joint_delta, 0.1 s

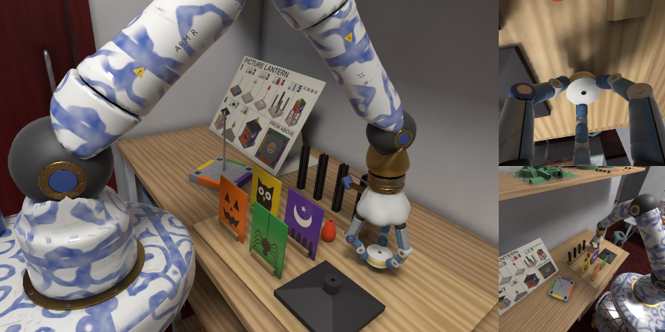R joints 9 40 -10 102 7 31 12, 541 -152 52, 12 -8 -99, 82 -55 14, 40, tips 0 -27 146, 26 15 146, -24 14 146. Torso joints 515. Base. Camera 36 -435 496, 50 73 -46, 84 -54 5

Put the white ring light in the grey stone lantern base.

R474439497512482553498485t500508497i489494496m509495496 B500500500
